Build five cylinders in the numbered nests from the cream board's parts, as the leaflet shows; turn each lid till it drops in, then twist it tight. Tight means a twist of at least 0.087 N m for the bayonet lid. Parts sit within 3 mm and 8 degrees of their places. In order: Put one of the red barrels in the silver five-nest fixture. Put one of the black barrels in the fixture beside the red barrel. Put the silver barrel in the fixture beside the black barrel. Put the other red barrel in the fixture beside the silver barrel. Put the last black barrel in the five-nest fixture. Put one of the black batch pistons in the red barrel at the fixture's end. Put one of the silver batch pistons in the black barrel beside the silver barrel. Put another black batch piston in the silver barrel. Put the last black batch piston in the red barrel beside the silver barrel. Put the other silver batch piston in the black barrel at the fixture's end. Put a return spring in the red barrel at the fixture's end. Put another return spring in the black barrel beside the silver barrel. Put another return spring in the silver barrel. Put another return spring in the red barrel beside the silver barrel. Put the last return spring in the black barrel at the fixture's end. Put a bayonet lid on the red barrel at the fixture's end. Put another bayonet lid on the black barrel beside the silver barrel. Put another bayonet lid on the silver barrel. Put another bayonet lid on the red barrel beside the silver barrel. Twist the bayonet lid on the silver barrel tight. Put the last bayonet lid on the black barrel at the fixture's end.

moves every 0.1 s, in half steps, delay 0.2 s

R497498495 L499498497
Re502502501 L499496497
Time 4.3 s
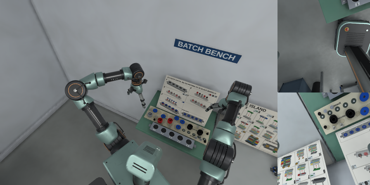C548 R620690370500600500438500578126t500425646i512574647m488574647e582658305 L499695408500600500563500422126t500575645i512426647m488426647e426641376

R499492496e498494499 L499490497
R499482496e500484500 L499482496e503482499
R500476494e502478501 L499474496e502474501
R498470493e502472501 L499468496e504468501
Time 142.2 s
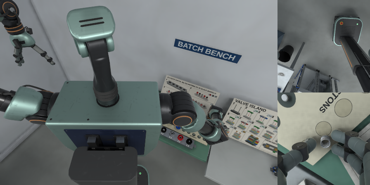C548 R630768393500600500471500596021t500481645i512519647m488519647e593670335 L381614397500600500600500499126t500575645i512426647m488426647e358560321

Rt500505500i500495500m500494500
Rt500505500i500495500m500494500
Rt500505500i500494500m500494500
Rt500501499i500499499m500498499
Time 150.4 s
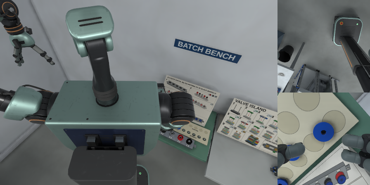C548 R539759437500600500471500596046t500467632i512530630m488530630e538687359 L380614397500600500600500499126t500575645i512426647m488426647e358560320

R502500501m500501500
Rt500500499
Ri500501500m500501500
R503500497
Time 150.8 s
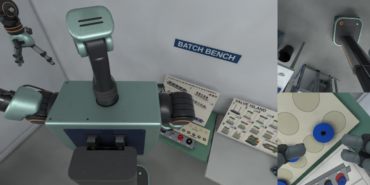C548 R539760438500600500471500596046t500468630i512531631m488530631e538687359 L380614397500600500600500499126t500575645i512426647m488426647e358560321

R503504497
R503516497
R503530499
R501540498
R501544498
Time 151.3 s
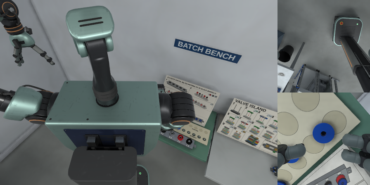C548 R539762437500600500471500596046t500468630i512531631m488531631e539686360 L380614397500600500600500499126t500575645i512426647m488426647e358560320

R501536498
R503524499
R503508499
hold
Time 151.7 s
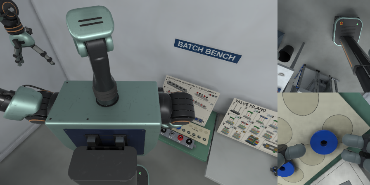C548 R539770437500600500471500596046t500468630i512531631m488531631e538685362 L380614397500600500600500499126t500575645i512426647m488426647e358560321

R501500496
hold
hold
Rt500503500i500495500m500495500
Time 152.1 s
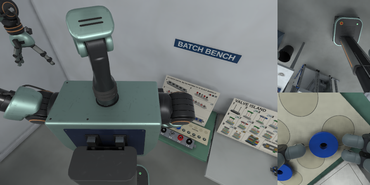C548 R539772437500600500471500596046t500468630i512531631m488531631e539685363 L380614397500600500600500499126t500575645i512426647m488426647e358560320

hold
Rt500506500i500495500m500495500
R501498498t500505500i500495500m500495500
Rt500504500i500495500m500495500
Rt500503500i500495500m500495500
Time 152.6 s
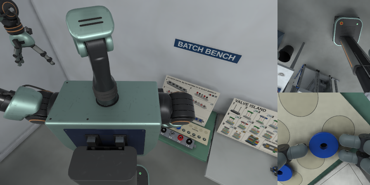C548 R539772437500600500471500596037t500472630i512526631m488526631e539685363 L380614397500600500600500499126t500575645i512426647m488426647e358560320

Rt500500499i500495500m500498500
Rt500501499i500498499m500498499
Rt500508496i500493497m500493497
Rt500511495i500491496m500491496
R501494498i500491496
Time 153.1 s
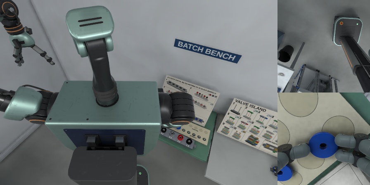C548 R539772438500600500471500596032t500473630i512522631m488522631e538685363 L380614397500600500600500499126t500575645i512426647m488426647e358560320

R501486498t500513494i500489495m500489495
R501470496500498500500m500489496
R503452492500496500500
R502448475500486500500
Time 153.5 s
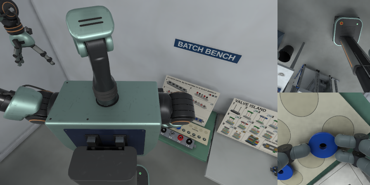C548 R539770437500600500471500596031t500474630i512522631m488522631e538686361 L380614397500600500600500499126t500575645i512426647m488426647e358560320

R500458449500470500500t500514493m500489495
R501474422500450500500t500516492i500488494m500488494
R500490399500436500500t500517491i500486494m500486494
R501498391500430500500t500518490i500486493m500486493
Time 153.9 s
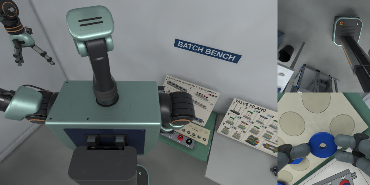C548 R539761432500600500461500592031t500474630i512522631m488522631e538689354 L380614397500600500600500499126t500575645i512426647m488426647e358560320

R500500388498428499500
R500500405498438499500
R500504430498456499500
R501506458500474500500
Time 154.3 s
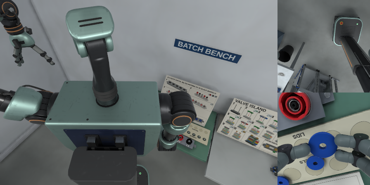C548 R539760411500600500422500562031t500474630i512521631m488522631e538693331 L380614397500600500600500499126t500575645i512426647m488426647e358560321

R501506484500488500500
R502506494
hold
hold
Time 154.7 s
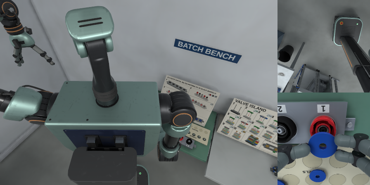C548 R539761401500600500410500543031t500474630i512521631m488522631e538692322 L380614397500600500600500499126t500575645i512426647m488426647e359560321

hold
hold
hold
hold
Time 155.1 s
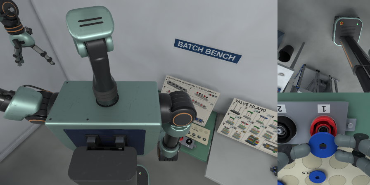C548 R539761401500600500410500543031t500474630i512521631m488522631e538692322 L380614397500600500600500500126t500575645i512426647m488426647e358560321

hold
hold
R498502493503500497500
R495504490506500494500
R494506485511500493500
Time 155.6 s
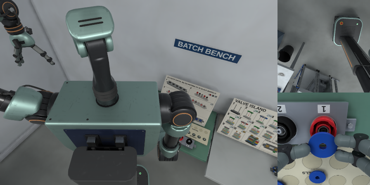C548 R539761401501600500410501543031t500474630i512521631m488522631e538692322 L380614397500600500600500499126t500575645i512426647m488426647e358560321

R494506485515500492500
R496508488
R500506494
R501504496
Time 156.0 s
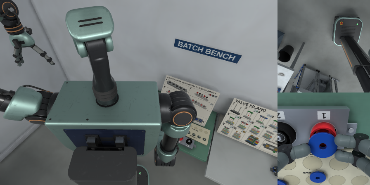C548 R537763398506599508410502543031t500474630i512521631m488522631e533691315 L380614397500600500600500499126t500575645i512426647m488426647e358560321

R500502494497500501500
R502502494492500504500
R503502497487500506500
R503502499487500506500
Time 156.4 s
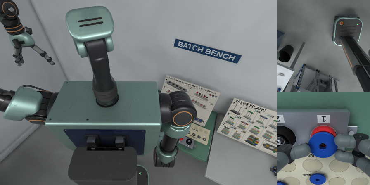C548 R537764397505600506410502543031t500474630i512522631m488522631e534691316 L380614397500600500600500500126t500575645i512426647m488426647e358560321

R500502500491500503500
R501504498495500503500
hold
hold
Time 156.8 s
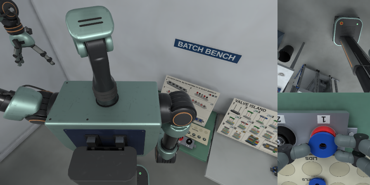C548 R537764398502600499410502543031t500474630i512521631m488522631e535692319 L380614397500600500600500499126t500575645i512426647m488426647e358560321

hold
hold
R503498499500508500500
R503494499500522500500
R503494499504556499500
